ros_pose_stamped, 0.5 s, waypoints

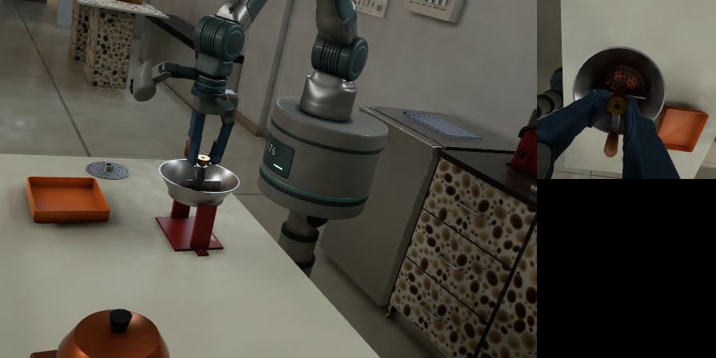R 542 261 180, 0 0 -100, 98 -18 0, 28. Camera 1035 1235 580, -54 -77 -35, -84 49 22
pose: {position: {x: 0.5424, y: 0.2606, z: 0.1801}, orientation: {x: 0.770, y: 0.639, z: 0.002, w: 0.000}}
gripper: {position: 0.0279}

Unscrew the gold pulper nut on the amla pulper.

pose: {position: {x: 0.5366, y: 0.2751, z: 0.1807}, orientation: {x: 0.299, y: 0.954, z: 0.002, w: -0.004}}
gripper: {position: 0.0000}
